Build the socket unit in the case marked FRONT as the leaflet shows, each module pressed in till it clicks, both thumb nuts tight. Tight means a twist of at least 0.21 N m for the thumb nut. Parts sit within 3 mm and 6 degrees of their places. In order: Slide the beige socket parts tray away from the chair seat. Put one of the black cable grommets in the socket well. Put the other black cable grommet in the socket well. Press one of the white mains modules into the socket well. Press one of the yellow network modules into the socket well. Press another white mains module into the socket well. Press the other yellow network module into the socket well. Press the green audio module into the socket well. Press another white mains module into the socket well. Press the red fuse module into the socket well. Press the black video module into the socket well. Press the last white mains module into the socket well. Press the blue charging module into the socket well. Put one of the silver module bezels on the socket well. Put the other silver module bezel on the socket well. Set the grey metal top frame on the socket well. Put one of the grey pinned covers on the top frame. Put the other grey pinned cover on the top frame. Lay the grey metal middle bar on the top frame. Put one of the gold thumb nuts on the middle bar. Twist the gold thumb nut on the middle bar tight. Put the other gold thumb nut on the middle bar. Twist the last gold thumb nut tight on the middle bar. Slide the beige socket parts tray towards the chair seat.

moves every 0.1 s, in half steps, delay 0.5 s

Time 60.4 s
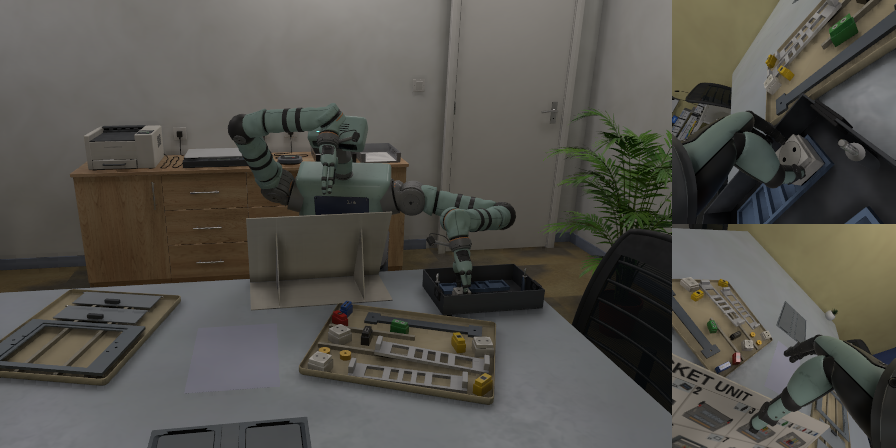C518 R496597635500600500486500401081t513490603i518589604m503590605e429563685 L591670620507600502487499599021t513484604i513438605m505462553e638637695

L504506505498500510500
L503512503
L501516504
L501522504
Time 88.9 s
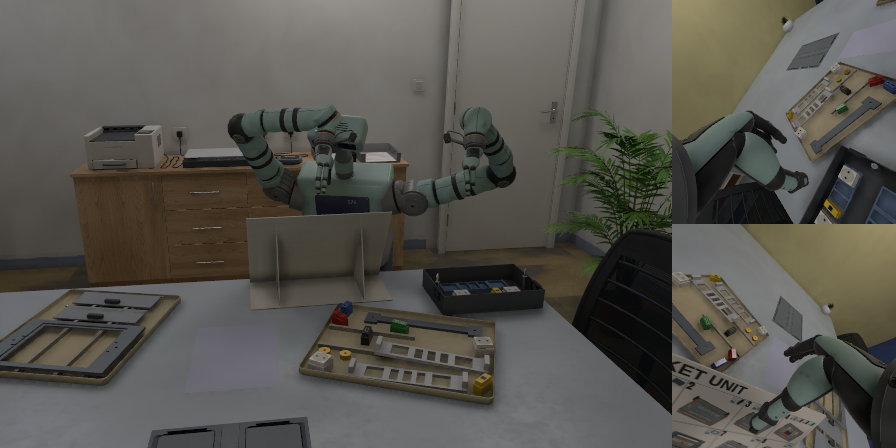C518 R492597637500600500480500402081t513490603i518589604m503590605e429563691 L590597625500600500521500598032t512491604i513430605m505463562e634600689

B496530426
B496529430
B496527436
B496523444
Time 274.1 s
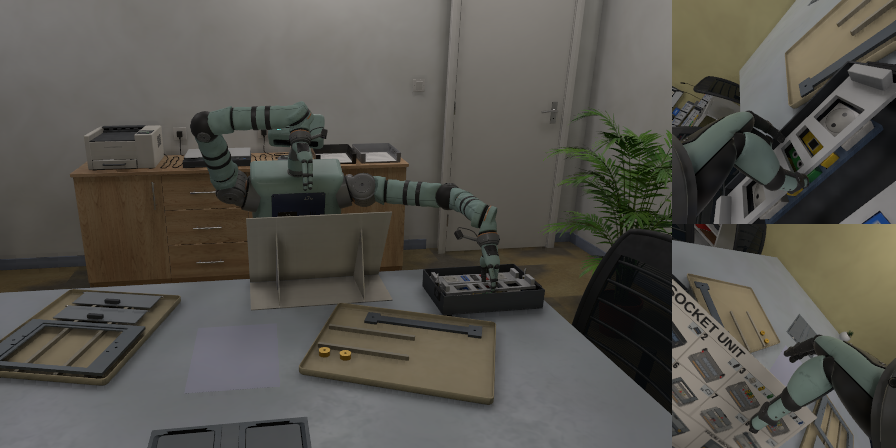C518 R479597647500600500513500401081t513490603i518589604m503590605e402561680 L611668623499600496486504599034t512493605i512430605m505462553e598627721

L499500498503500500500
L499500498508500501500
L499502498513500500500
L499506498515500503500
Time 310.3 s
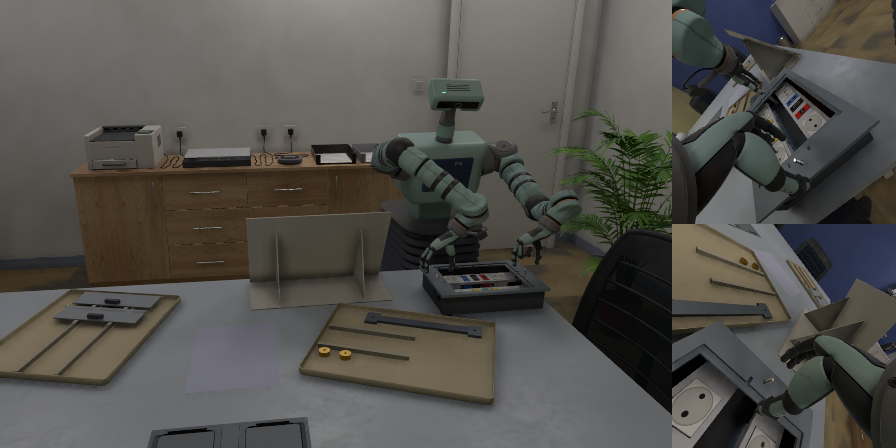C518 R575656631500600501400500491059t513504605i518576605m503576605e549578678 L644655642500600501598500518039t513497604i513426605m505464560e676636711

R472460532500562500500 L569442593504454502500e595470571
R472458532500560500500 L569442593503454500500e590456578
R472460532501560502500 L568442592503454500500e586448585
R475460532501562502500 L568442592503454500500e576440593
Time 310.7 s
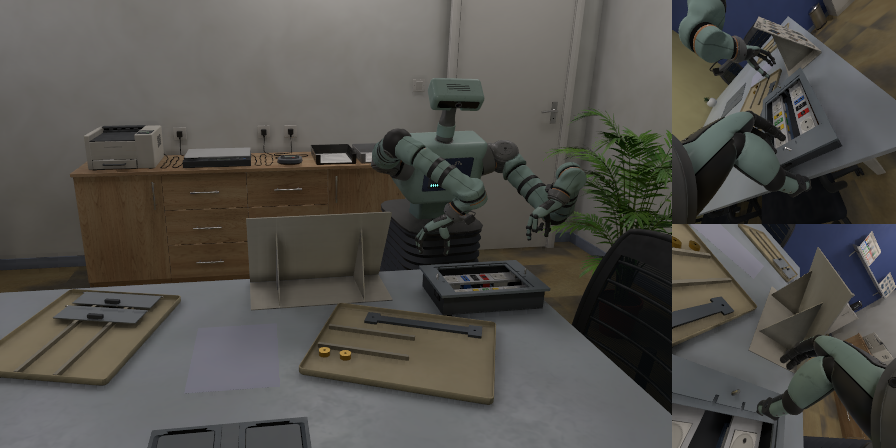C518 R571645636500600501404500529057t513504605i518574605m503574605e547573679 L658640660500600499587501549039t513496604i513426605m505464562e695642723

R475460532502560499500 L569442591503454500500e567436600
R472460532502560499500 L569440591503454500500e556432605
R472460532501562502500 L569442593503452500500e542434611
R473460531501560502500 L568442592503452500500e527438609
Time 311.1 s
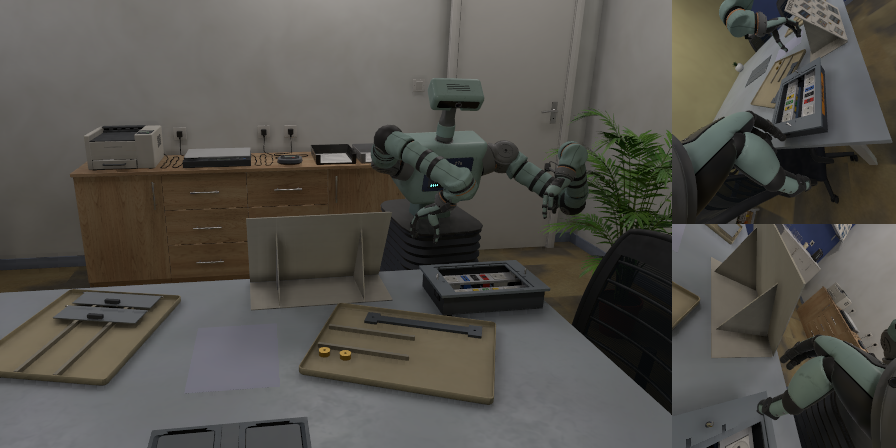C518 R565636643500600500428500569057t513505605i518574605m503574605e539570681 L673629680500600499565500576039t513496604i513426605m505464562e717637740

R473460531500560500500 L568440592502454499500e515446603
R473460531500560500500 L568440592502454499500e505456595
R473460531502560499500 L565442589503454500500e498460581
R473460531502560499500 L556450575502460499500e493460572
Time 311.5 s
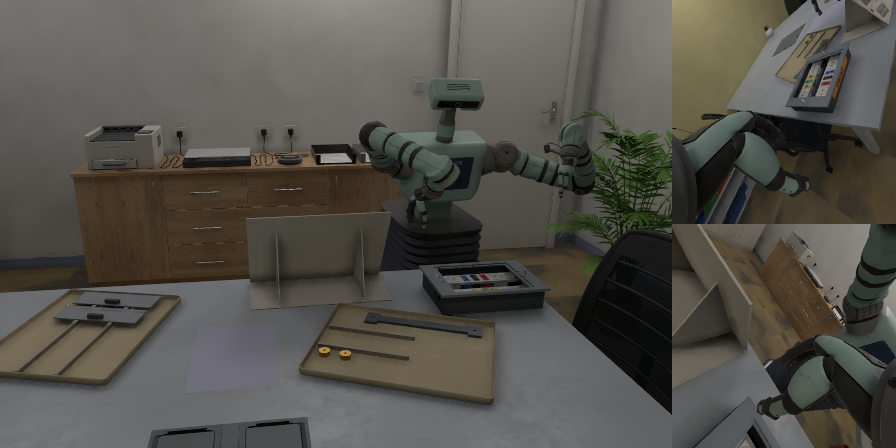C518 R560628649500600501466499594057t513505605i518574605m503574605e528569684 L689617700500600499535501594039t513496604i513426605m505464562e732623762

R473460531500560500500 L542460559503470497500e494466563
R473460531500560500500 L524476535503482497500
R473460531502560499500
R475460529503562500500 L501496502
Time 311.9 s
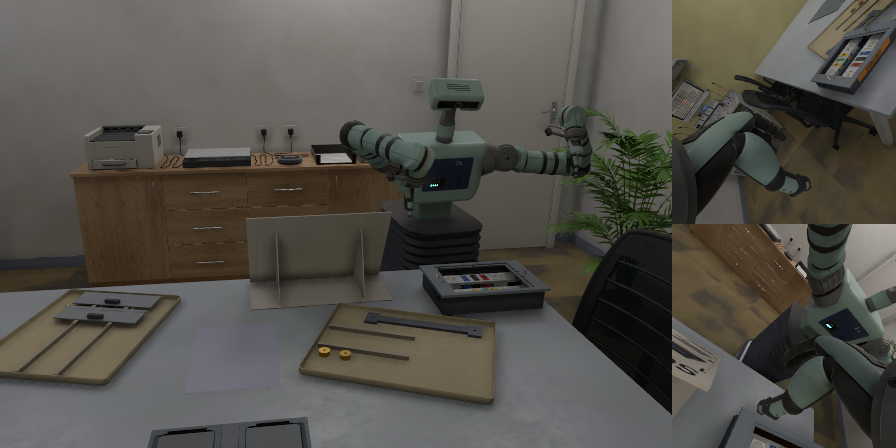C518 R555619656500600500512500599057t513505605i518574605m503574605e513569690 L704605720499600499500501600039t513496604i513426605m505464562e735613785

R475460529501562502500
R475458532500560500500 L500496503
R475458532500558500500
R478464527502550499500
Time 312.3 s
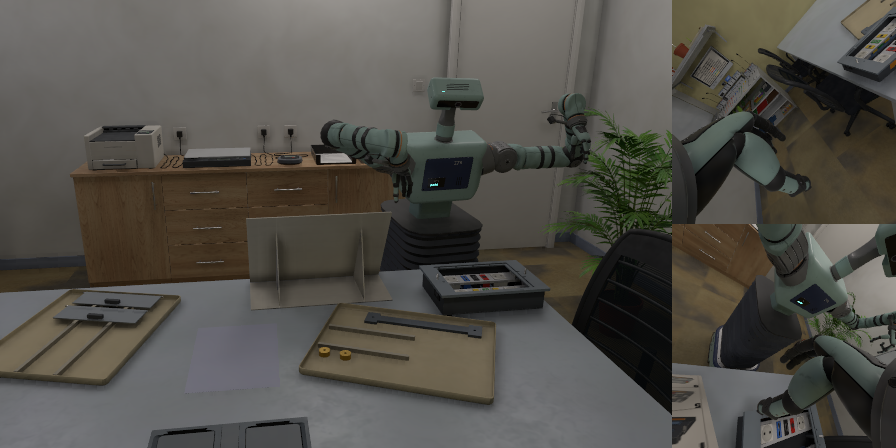C518 R549611662500600500555500584057t513505605i518574605m503574605e498570700 L714597732500600499477501597039t513496604i513426605m505464562e734608798

R484474521502538499500
R492486512500520500500
R498494504500506500500
R498496501
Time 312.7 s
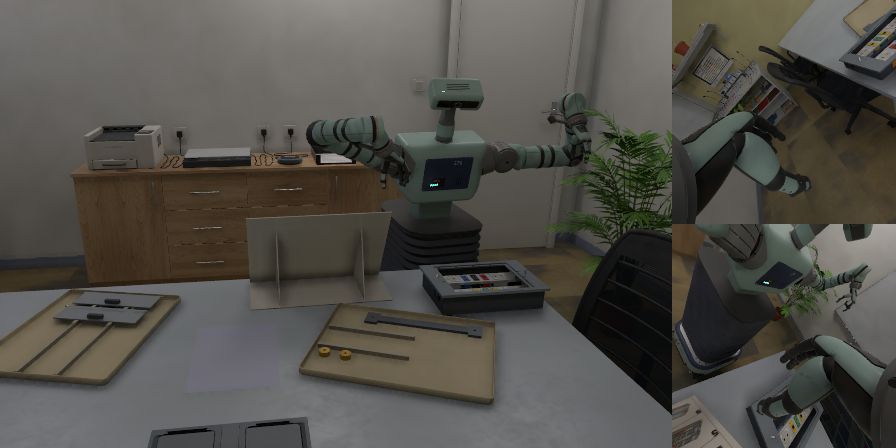C518 R544602668500600500587500550057t513505605i518574605m503574605e486572714 L714597732500600500477500597039t513496604i513426605m505464562e734607798

hold
hold
hold
R498498501
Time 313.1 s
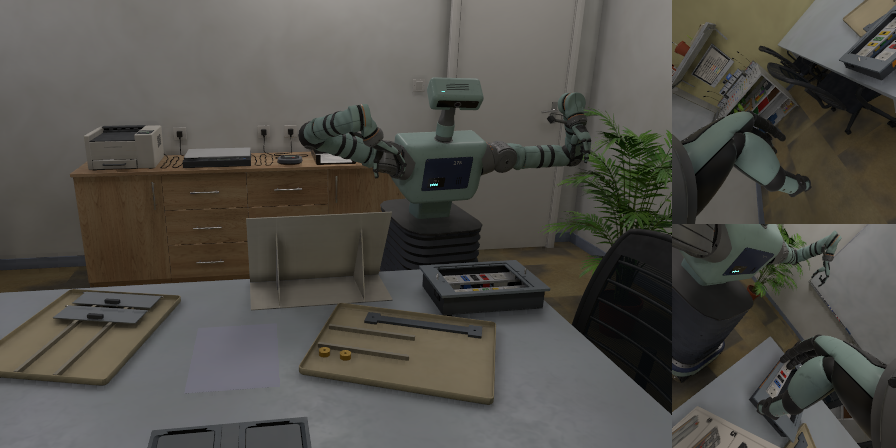C518 R540597673500600500597500523057t513505605i518574605m503574605e481575722 L714597732500600500477500597039t513496604i513426605m505464562e734607798

hold
hold
hold
L500498503 B500499500
B501496498
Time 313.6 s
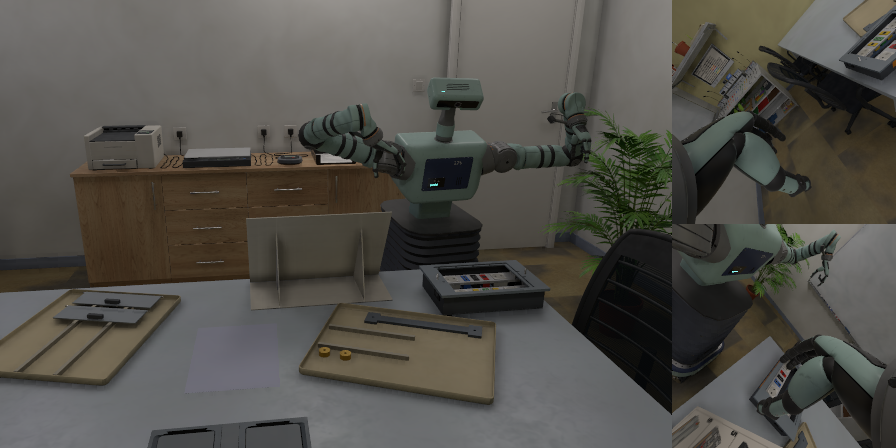C518 R540597673500600500597500523057t513505605i518574605m503574605e481575722 L714597732500600500477500597039t513496604i513426605m505464562e734607798

B503492496
L494496500 B504487494
B505483491
R493500501 B507478489
B508474487
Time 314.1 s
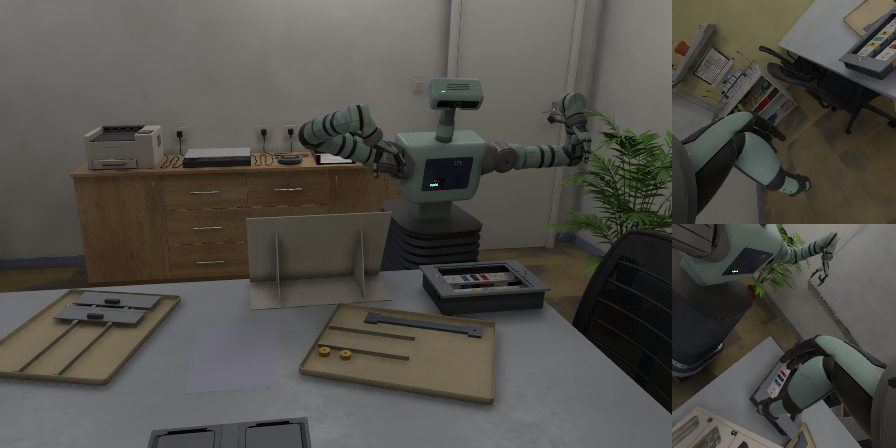C518 R540597673500600500597500523057t513505605i518574605m503574605e481575722 L714597732500600500477500597039t513496604i513426605m505464562e734607798

B509470485
B510466483
B511462481
B512458479
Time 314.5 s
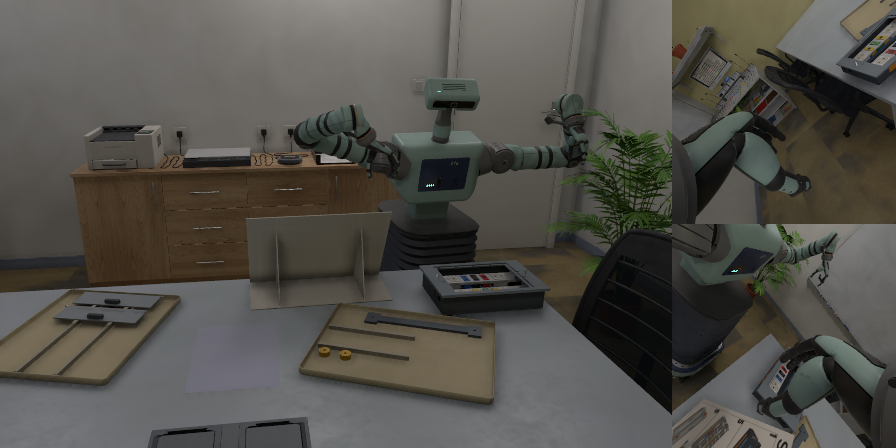C518 R534597671500600500598500521057t513505605i518574605m503574605e475575722 L708597727500600500479500598039t513496604i513426605m505464562e729607792

B513455477
B514451476
B515448474
B516445473
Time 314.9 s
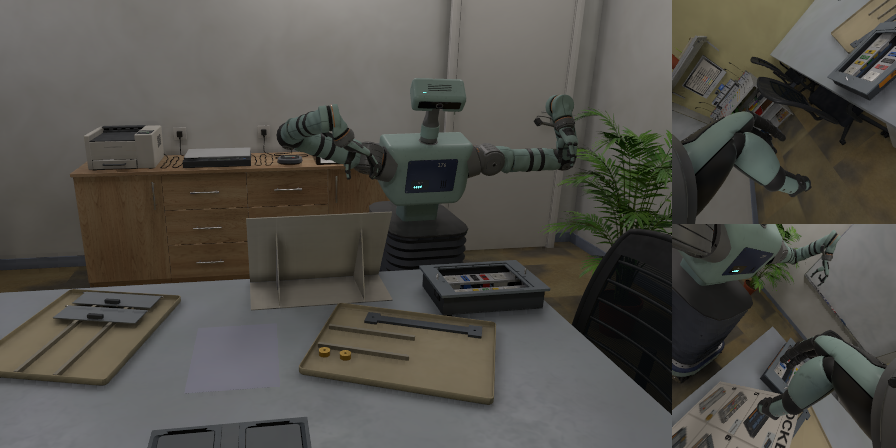C518 R516597667500600500599500517057t513505605i518574605m503574605e460575721 L694597715500600500483500599039t513496604i513426605m505464562e718607780

B516442471
B517439470
B518437469
B518435468
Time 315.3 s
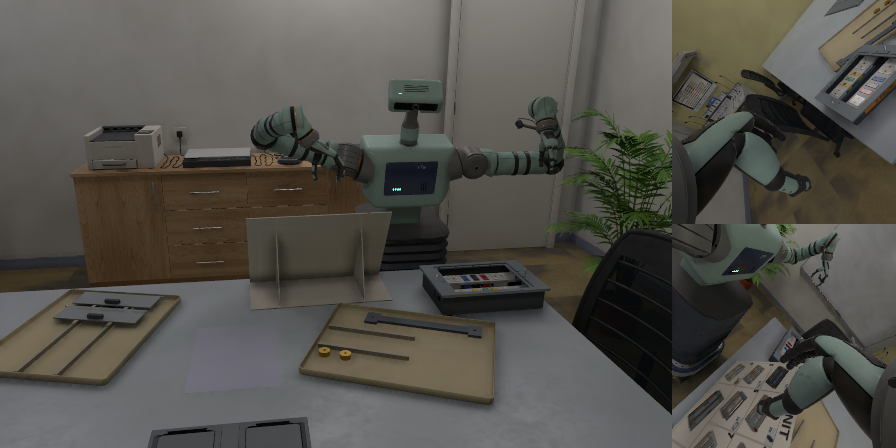C518 R490597663500600500599500510057t513505605i518574605m503574605e438575720 L670597699500600500490500599039t513496604i513426605m505464562e699607762

B518434467
B519432466
B520431465
B520430465
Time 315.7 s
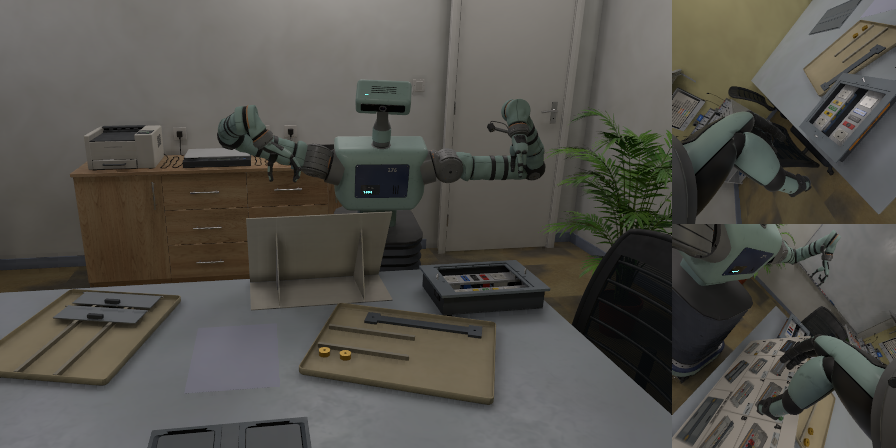C518 R456597661500600500600500501057t513505605i518574605m503574605e409575722 L639597680500600500499500600039t513496604i513426605m505464562e673607740

B520429465
B520428465
B519428465
B519428464
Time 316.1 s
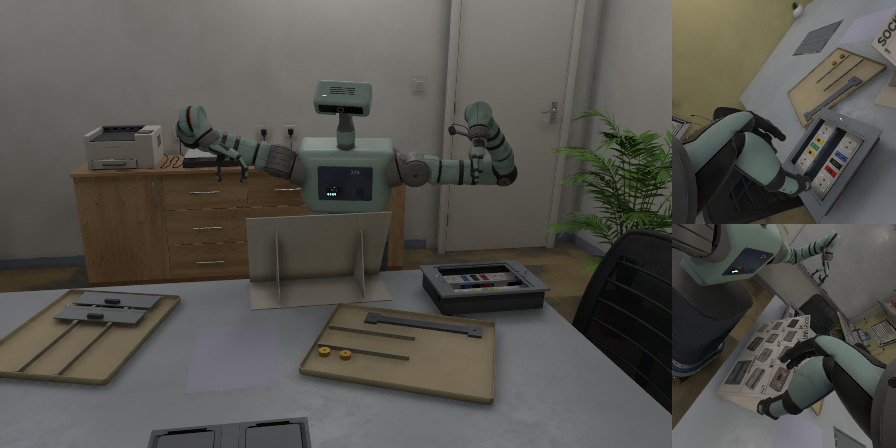C518 R417597661500600500600500491057t513505605i518574605m503574605e376575728 L601597662500600500509500600039t513496604i513426605m505464562e641607719

B520429465
B520430465
B519431466
B519432466
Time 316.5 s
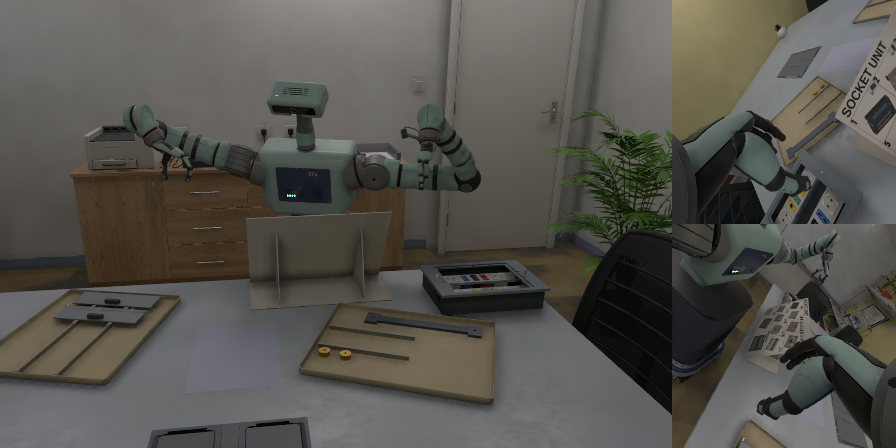C518 R375597666500600500598500481057t513505605i518574605m503574605e342575737 L558597647500600500519500598039t513496604i513426605m505464562e604607699

B518433467
B518435468
B518437469
B517440470
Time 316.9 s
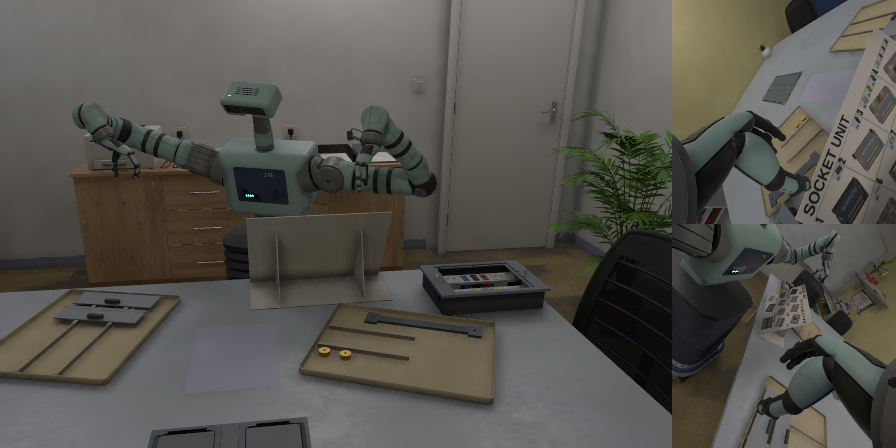C518 R334597676500600500595500470057t513505605i518574605m503574605e309575749 L514597638500600500530500595039t513496604i513426605m505464562e565607684

B516443471
B515446473
B515448474
B514451476
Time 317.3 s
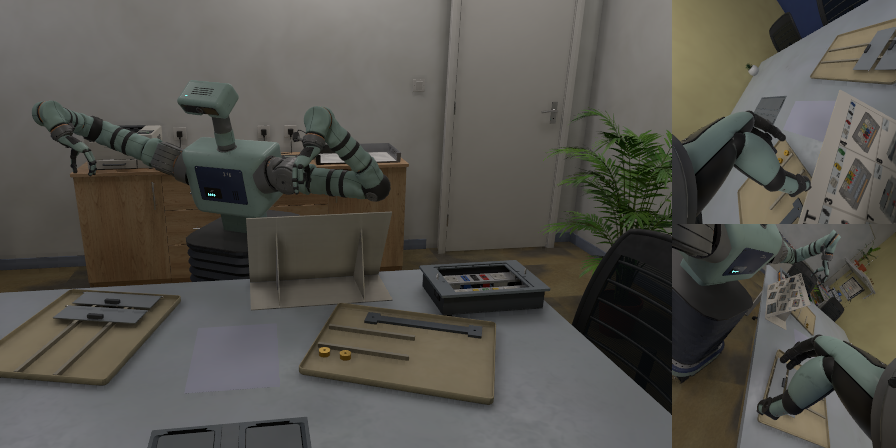C518 R297597689500600500592500460057t513505605i518574605m503574605e279575765 L472597633500600500539500592039t513496604i513426605m505464562e528607674

B513455478
B512458479
B511462481
B510466483
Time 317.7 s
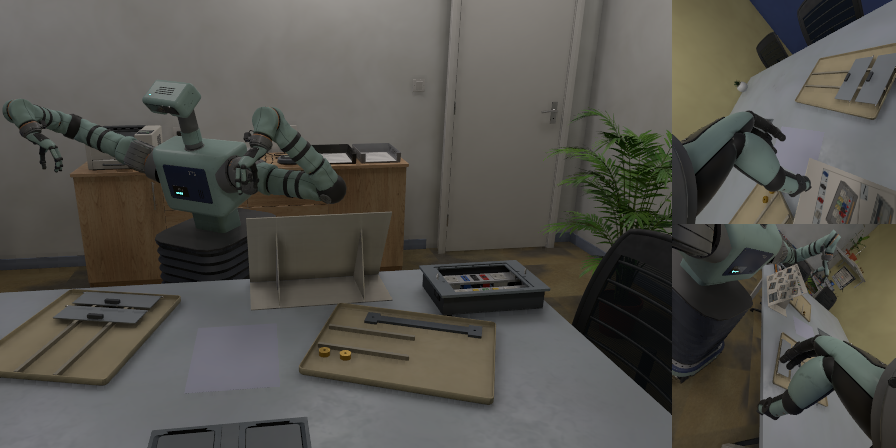C518 R266597704500600500588500452057t513505605i518574605m503574605e255575780 L435597632500600500547500588039t513496604i513426605m505464562e494607668

B509470485
B508474487
B507478489
B505483491
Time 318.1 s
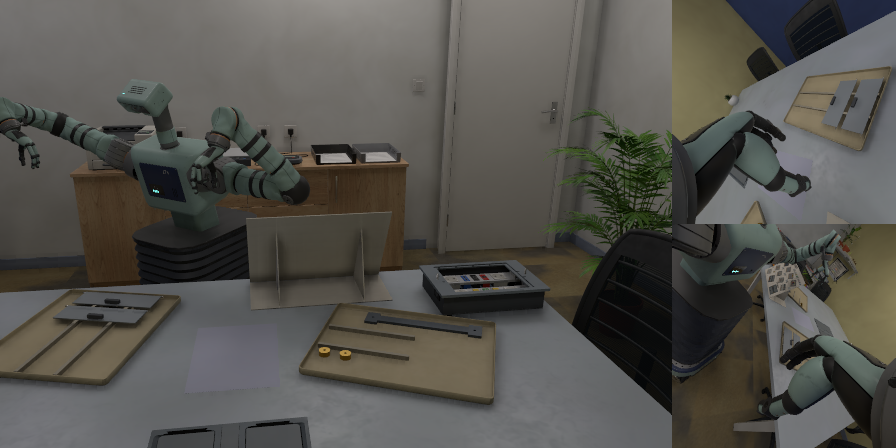C518 R242597717500600500584500446057t513505605i518574605m503574605e237575794 L406597634500600500554500584039t513496604i513426605m505464562e468607665

B504487494
B503491496
hold
hold
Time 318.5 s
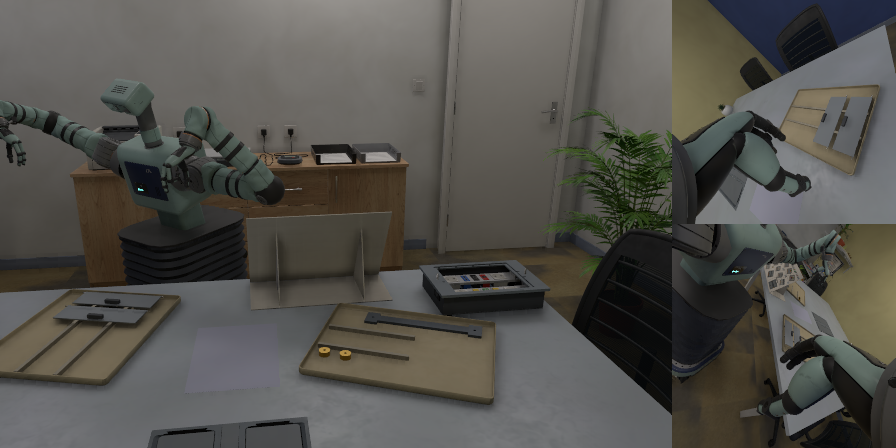C518 R227597727500600500582500442057t513505605i518574605m503574605e225575804 L386597636500600500557500582039t513496604i513426605m505464562e449607664

hold
hold
L497500500502504499500
L488504495504512499500
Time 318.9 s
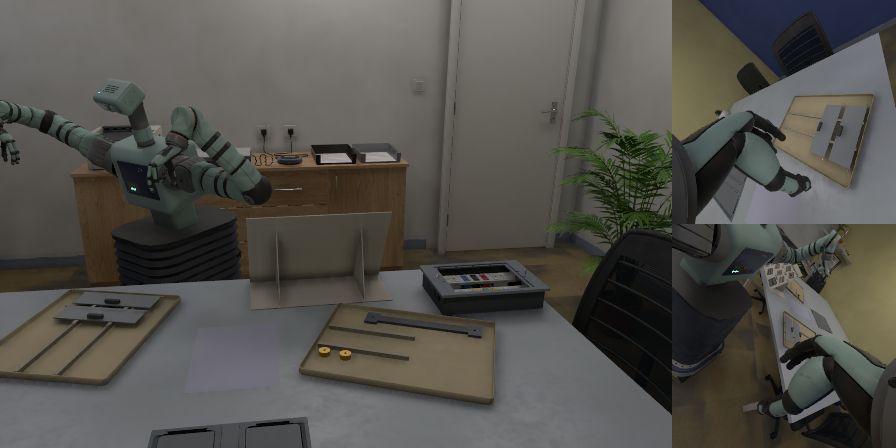C518 R220597732500600500581500441057t513505605i518574605m503574605e220575809 L377597637500600500559500581039t513496604i513426605m505464562e441607664

L478508490507520499500
L470514483510530499500
L462520477511540501500
L453524472510546502500
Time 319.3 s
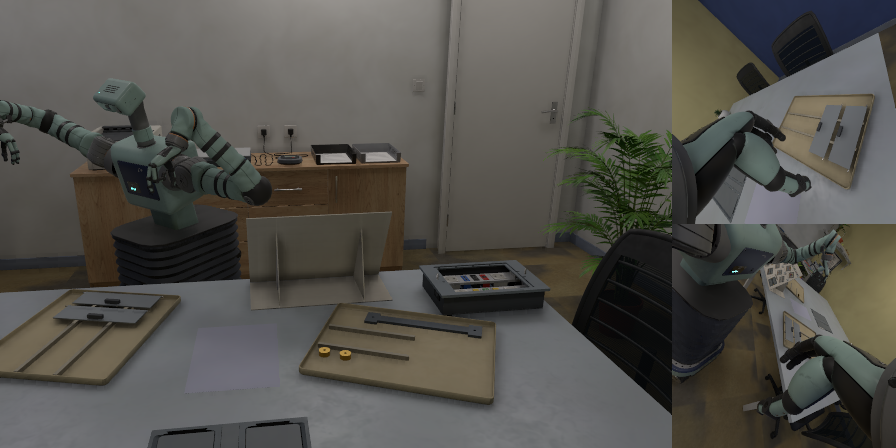C518 R220597731500600500581500441057t513505605i518574605m503574605e220575809 L378597637500600500559500581039t513496604i513426605m505464562e441607664

L443526470508550503500
L437528467507552505500
L432528463504552507500
L431530462499550508500e452504459
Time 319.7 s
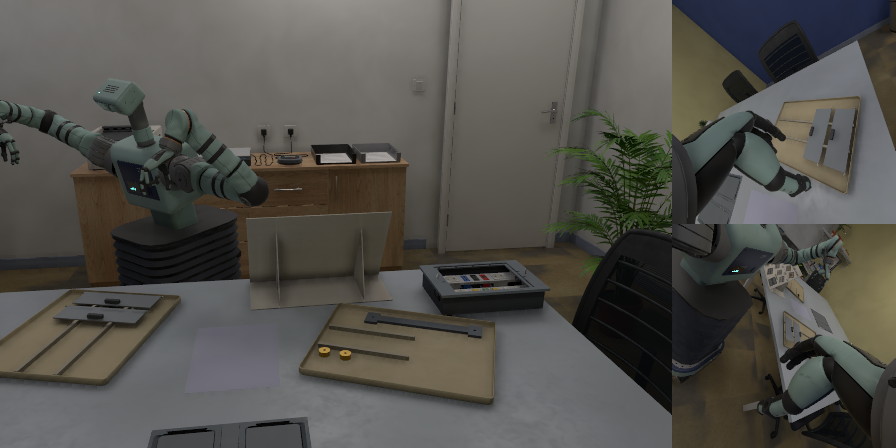C518 R220597732500600500581500441057t513505605i518574605m503574605e220575809 L373600634502600505571495571039t513496604i513426605m505464562e439607661

L433530462495546510500e459496467
L439528463492542509500e458492470
L446526465489536509500e461492473
L456522467488528508500e465490477
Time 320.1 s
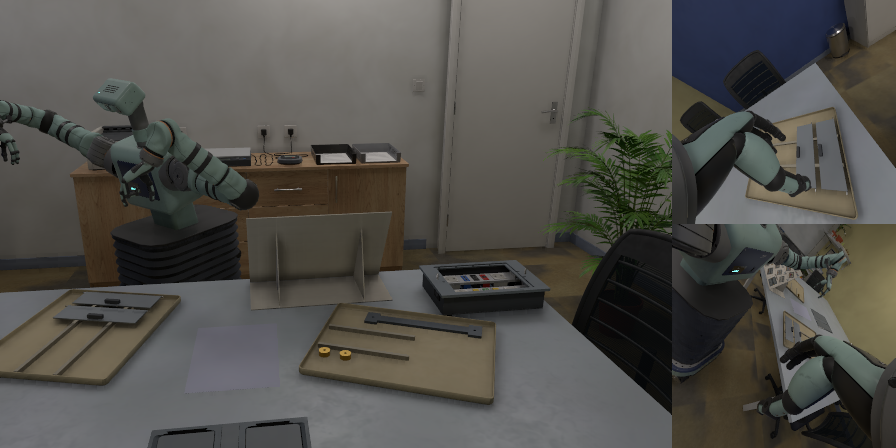C518 R220597731500600500581500441057t513505605i518574605m503574605e220575809 L361606628504599512591491540039t513496604i513426605m505464562e431608653

L465520472488522505500e472490482
L475512480490516503500e480490488
L487508488493510504500e489496493
L496500495
